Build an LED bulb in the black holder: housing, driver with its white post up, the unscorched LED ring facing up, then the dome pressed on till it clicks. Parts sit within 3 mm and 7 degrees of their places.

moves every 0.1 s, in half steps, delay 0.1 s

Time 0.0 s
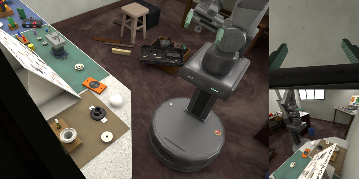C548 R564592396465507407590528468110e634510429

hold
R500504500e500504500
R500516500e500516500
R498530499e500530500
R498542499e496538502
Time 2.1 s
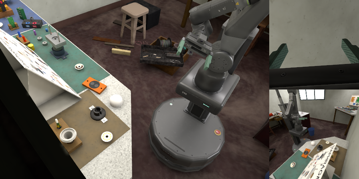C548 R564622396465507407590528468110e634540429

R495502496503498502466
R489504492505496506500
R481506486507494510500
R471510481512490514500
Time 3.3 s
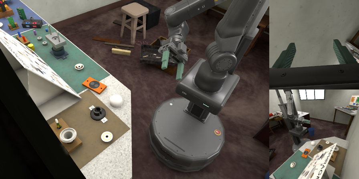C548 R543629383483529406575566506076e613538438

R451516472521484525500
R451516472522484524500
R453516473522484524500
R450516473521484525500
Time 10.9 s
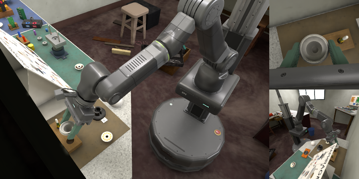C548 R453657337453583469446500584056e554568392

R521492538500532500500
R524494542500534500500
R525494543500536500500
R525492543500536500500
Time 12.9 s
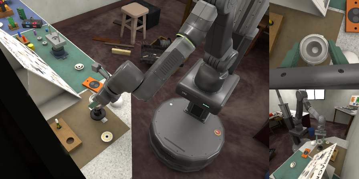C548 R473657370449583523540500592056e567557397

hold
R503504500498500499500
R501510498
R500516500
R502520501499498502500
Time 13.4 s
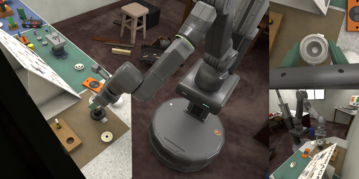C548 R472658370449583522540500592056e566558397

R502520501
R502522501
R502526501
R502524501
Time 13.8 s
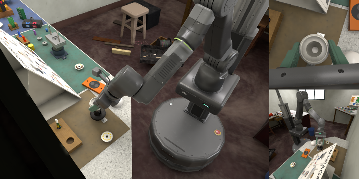C548 R472663370448583521539501592056e565559396

R502518501
R502514501
hold
hold
R502506501
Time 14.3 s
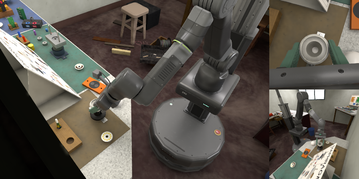C548 R472664370448583521539501592056e564560395

R502502501500500497516
R502500501
hold
hold
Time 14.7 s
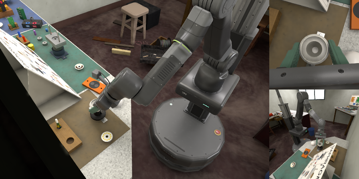C548 R472664370449583521539500592056e564560395

hold
hold
R502496501
R502488501
R502476501500500500460
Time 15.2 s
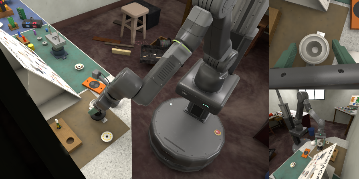C548 R472665370449583521539500592072e564560395

R501458498500500500460
R495448494500496500460
R476462482499484502500
R455482470499472502500
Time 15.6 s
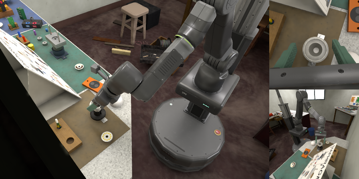C548 R472657369449583520538500593072e566557397

R444492461502466501479
R441496459502464501500
R442496457499462502500
R444496458499462502500
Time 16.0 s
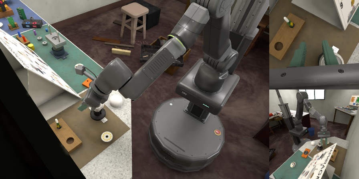C548 R460654361445583508514500599032e562561396

R449496462500466503500
R455496467502470501500
R466496475500476500500
R477496483499484502500
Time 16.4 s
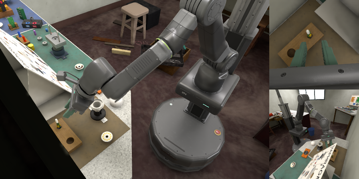C548 R448654353444583494488500599029e555566394

R487498490499490502500
R495496494500494500500
hold
hold
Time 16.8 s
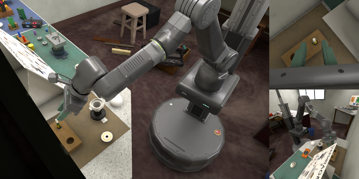C548 R444654350445583488479500598029e552568393

hold
R497504500
R491512498
R485522497
R482526497
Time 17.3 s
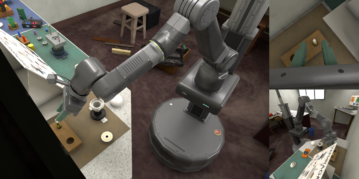C548 R443655349445583488479500598029e551570393

R484524498
R487520498
R494512498
R497506500
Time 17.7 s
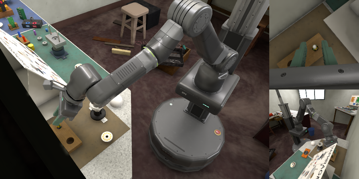C548 R439661349445583488479500598029e547574391

R500500500
hold
R503498500499500502477
hold
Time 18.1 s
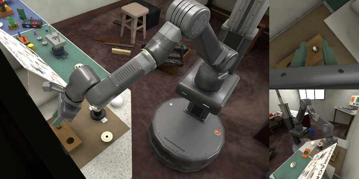C548 R438662348445583488479500598029e547575391

R502498501500500500500
hold
hold
hold
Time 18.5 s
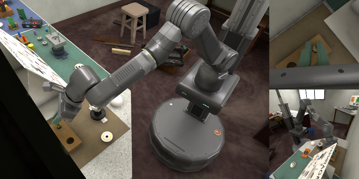C548 R438662348445583488479500598007e547575391

R502496501
R502488501500500500497
R503476500
R506456502
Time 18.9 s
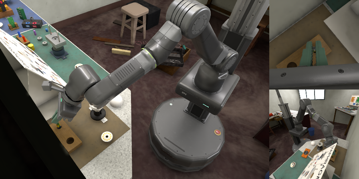C548 R438661349445583488479500598006e547575391

R512442507500498500506
R536442519500496500500
R559448534500492500500
R577454544500490500500
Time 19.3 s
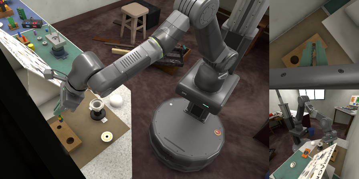C548 R444649351445583487477500597006e552568394

R585460550500490500500
R589464551501488498500
R586466549501488498500
R574478542500490500500
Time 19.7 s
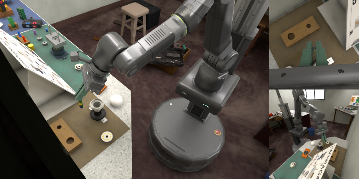C548 R460642361446582482469500595006e567554405

R558492533500494500500
R535508521501496498500
R517516510
R506516505
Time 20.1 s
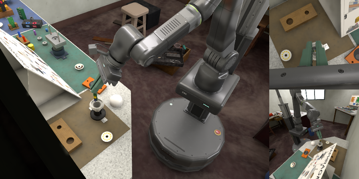C548 R473640368448583480464500593006e577547413

R502512501
hold
hold
hold
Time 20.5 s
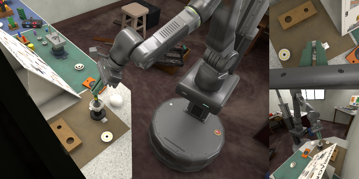C548 R473643369448583480464500593006e576548412

R503506500
R503518500
R502534501499500502500
R502546501
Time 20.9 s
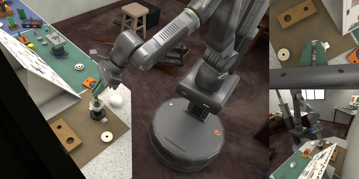C548 R473646368448583480464500593006e575548412

R502544501
R503538502
R502530501
R503526500
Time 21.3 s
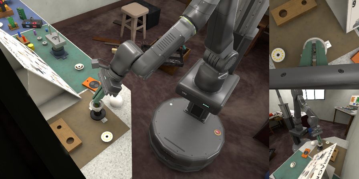C548 R473655369447582479464500593006e571550409

R503520500
R502510501
hold
hold
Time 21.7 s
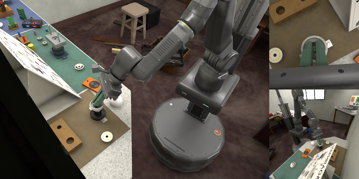C548 R473659369447582479464500593006e569552407

hold
R503498500500500500510
R503498500500500500509
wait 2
R502494501
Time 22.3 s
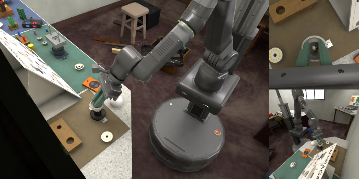C548 R473659368447582479464500593016e569552407

R502486501
R504472501
R505454496
R515454483500500500540
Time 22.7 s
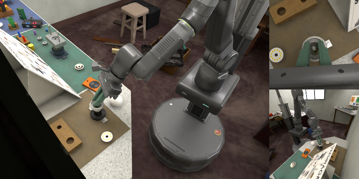C548 R473657369447583479464500593015e570551408

R529472461501500498540
R541492441501498498540
R552508426502498497540
R553522425501500496540
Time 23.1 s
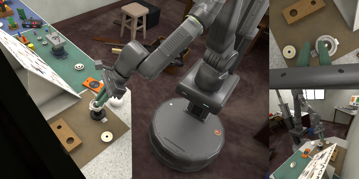C548 R478650360448583480463500593017e576549407

R546532434500500497523
R536540452
R524548468501498498500
R513544482
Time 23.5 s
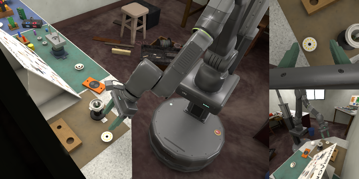C548 R488657346450584480463500593062e577552399

R508536493
R506524499
R502516501
R500506500
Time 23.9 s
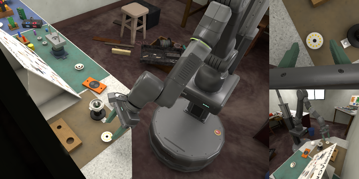C548 R490666343451585481463499593062e574555395

hold
hold
R499504502
R493512500
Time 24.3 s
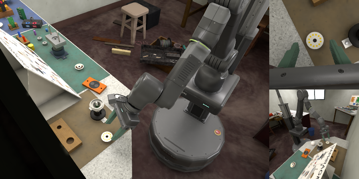C548 R490667343451585480462500593062e573555394

R488524496
R485530494
R485526494
R490522497
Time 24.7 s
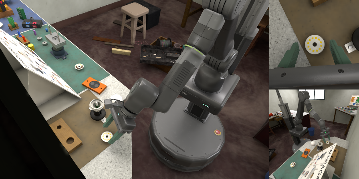C548 R487672342451585480462500593062e570558392

R494514498
R496506499
hold
R500500500
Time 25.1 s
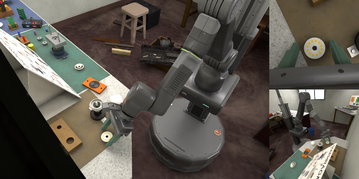C548 R485675341451585480462500593062e567561390

R502498501500500500478
R502498501
hold
hold
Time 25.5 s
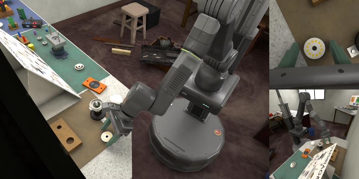C548 R485675341451585480462500593062e567561390

hold
hold
R502496501
R502490501499500502495
R502478501
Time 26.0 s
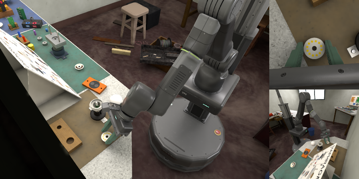C548 R485675341451585480462500593043e567561390

R502458501
R502442501
R498428509501498498500
R494424518
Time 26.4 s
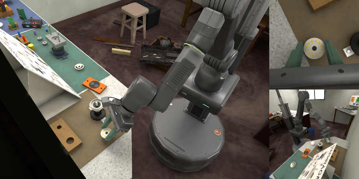C548 R485667341450584480462500593043e571557393

R487432535500494500500
R478448551500492500500
R470466567500490500500
R466480579500486500500
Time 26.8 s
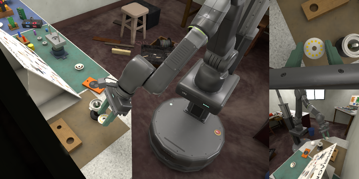C548 R482653349452585478458500591043e575551402

R467488578500486500500
R472494569500490500500
R481502546502492501500
R491508526
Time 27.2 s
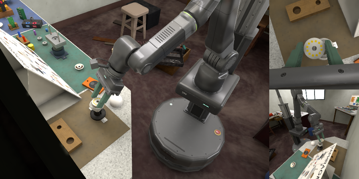C548 R474650365454585473450501587043e573549410

R497508510
R501506506500500500500
R503504502
hold
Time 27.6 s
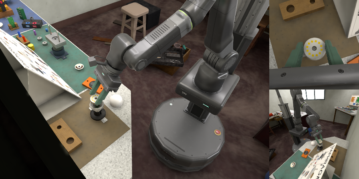C548 R473652368454585473448500586043e571550411

hold
hold
R503502500503500500500
R504506498504500501500
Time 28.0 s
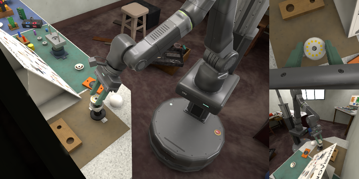C548 R473652368455585473448500586043e571550411

R503510500
R502514501503500500500
R502516501
R503516500
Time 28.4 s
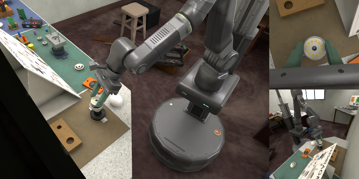C548 R473655368455586475448497585043e570551410

R502512501
R502508501
hold
hold
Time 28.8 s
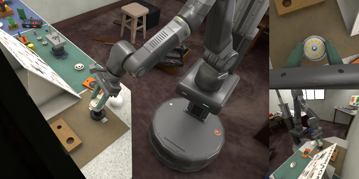C548 R473658368455586475448497585043e569552409

hold
R502498501500500500510
hold
hold
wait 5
